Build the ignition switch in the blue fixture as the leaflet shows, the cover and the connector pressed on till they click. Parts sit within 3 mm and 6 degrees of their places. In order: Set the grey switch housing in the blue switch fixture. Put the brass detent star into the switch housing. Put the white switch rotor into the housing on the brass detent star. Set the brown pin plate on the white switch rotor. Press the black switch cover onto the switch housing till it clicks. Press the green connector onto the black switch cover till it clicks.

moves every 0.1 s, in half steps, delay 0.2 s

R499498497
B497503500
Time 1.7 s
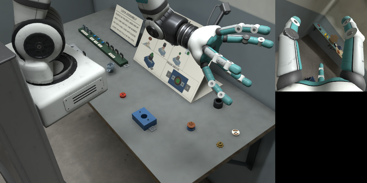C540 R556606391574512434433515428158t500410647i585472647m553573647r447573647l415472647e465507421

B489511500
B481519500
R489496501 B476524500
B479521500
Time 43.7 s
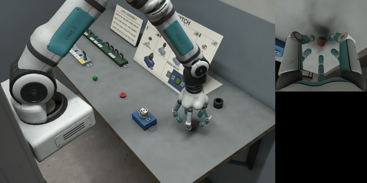C540 R537709451500600500529500404066t500459647i539487647m524533646r476533647l461487647e481563433

hold
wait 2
R498510499t500502500i498501500m499499500r501498500l502500500
R500522500t500505500i495502500m497496500r503495500l505502500
R500526500t500508500i492503500m495494500r505493500l508503500
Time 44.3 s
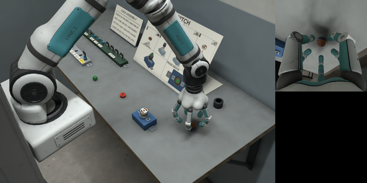C540 R537710451500600500529500404066t500459647i539487647m524533646r476533647l461487647e482564433

R498524499t500510500i490503500m494492500r507491500l510503500
R498518499t500511500i489504500m493491500r507491500l511503500
R498510499t500511500i489504500m493491500r507490500l512504500
Rt500511500i488504500m493490500r507491500l512504500
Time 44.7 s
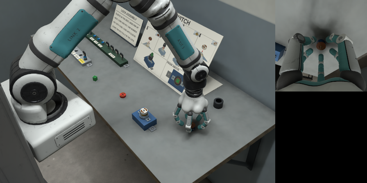C540 R537715451500600500529500404048t500469647i530490647m519526647r481525647l470490647e485568434

R498500499t500505500i494502500m497496500r504495500l505502500
Rt500505500i495501500m497496500r503496500l505502500
Rt500503499i495501498m498497499r503496498l504501498
Rt500506497i491503495m495493496r506492495l509503495
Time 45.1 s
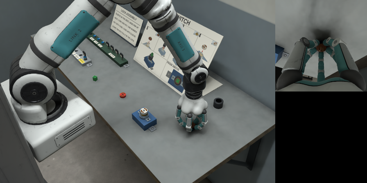C540 R537716451500600500529500404028t500479647i521493648m513518647r487518648l479493648e485568434

Rt500509495i486504492m493490493r508488492l513504492
R499496497m492489493r508487492l513504493
R496482499m493490494r508488493
R487466502i487505493l512505494
R458452511
R427448517
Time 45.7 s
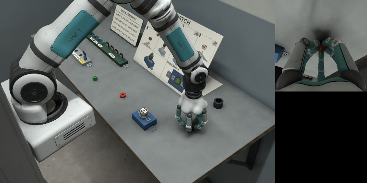C540 R537715451500600500529500404025t500480647i520493647m512517646r488517647l481493646e484567434

R404456522
R394466526
R392472527
R394478527
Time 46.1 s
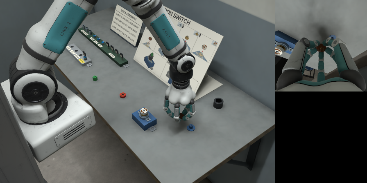C540 R524705455500600500529500404025t500480647i520493647m512517646r488517647l481493647e473557434

R401486524
R415496520
R441508512
R468514506
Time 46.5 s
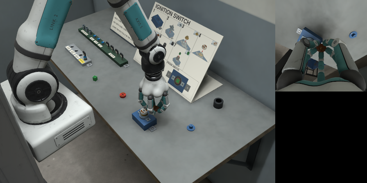C540 R499701461501600500529499404025t500480647i520493647m512517646r488517647l481493647e457548437

R489512501
hold
Ri487506493m494490494r507488493l511506494
hold
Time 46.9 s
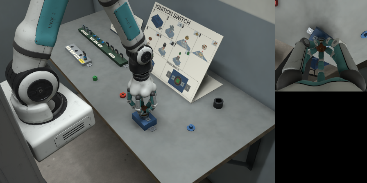C540 R493703463500600500529500404025t500480647i520493647m512517646r488517647l481493647e457548438

hold
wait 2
R498500499500498500500
R498502499502496501500
R499504497502496501500
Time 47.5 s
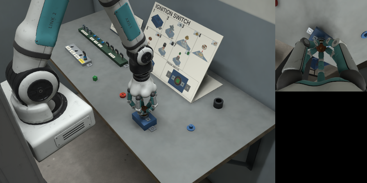C540 R493703463500600500529500404025t500480647i520494647m512517646r488517647l481494647e457548438

R499504496
R499506497
R501506498
Rt500509495i487504493
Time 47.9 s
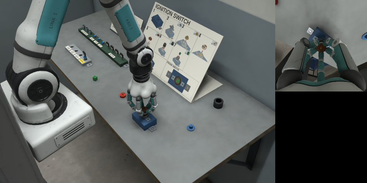C540 R493705463500600500531500405025t500480647i520494647m512517646r488517647l481494647e458549439

hold
R499500497
hold
hold
Rt500504498i493502497m497495498r504493497l506503497
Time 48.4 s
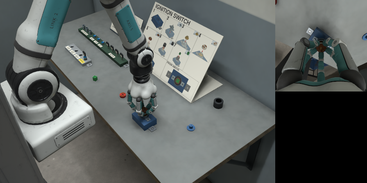C540 R493705463500600500531500405025t500480646i520494647m512517646r488517647l481494647e459549439

R498498499t500500501i500501500m500499500r500499500l501500500
Rt500499500i501500500m500501500r500501500l499500500
R501498498m500501500r500501500
Rt500499499i500500499m500501499r499501499l499500499
Ri501500499m501501499
R499498497t500495500i505498500m503504500r497504500l495498500
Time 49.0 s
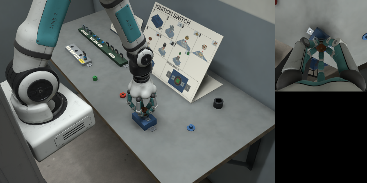C540 R493705463500600500531500405029t500478647i522493647m513519647r487519648l479493647e458549439

R499494497t500492500i509497500m505506500r495506500l492497500
R499482497t500489500i510496500m507508500r494508499l489497500
R503466497501500498500t500488500i510496500m507509500r493509499l489497500
R518444489504500493500t500488500i510496500m508510500r493509500l489496500
